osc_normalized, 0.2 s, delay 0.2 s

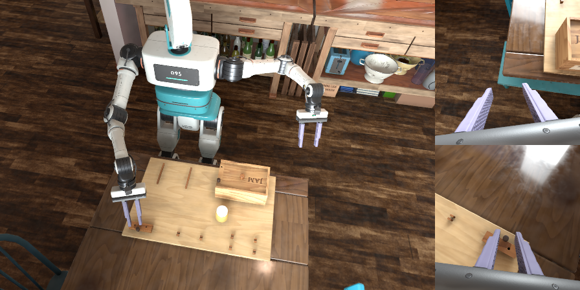R 723 -51 101, 47 17 -87, 34 -94 0, 32. L 230 638 172, 42 11 -90, 26 -97 1, 64. Base. Camera 1217 353 1325, -61 -9 -79, -17 98 2

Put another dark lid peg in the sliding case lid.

[0.012, 0.008, -0.107, 0.000, 0.000, 0.000, 0.50, 0.000, 0.000, 0.000, 0.000, 0.000, 0.000, 0.00, 0.000, 0.000, 0.000]
